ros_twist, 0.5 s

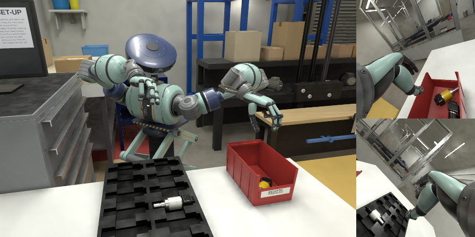R 479 326 311, 45 42 -79, 34 74 58, 90, tips 14 1 124, 22 105 124, 4 106 125, -9 32 71. L 243 645 227, 15 31 -94, -11 -94 -33, 46, tips 15 -16 125, 24 -77 125, 7 -77 126, -10 -41 65. Camera 1062 827 558, -78 -52 -35, -55 83 -1

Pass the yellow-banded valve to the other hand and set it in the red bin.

finished: true
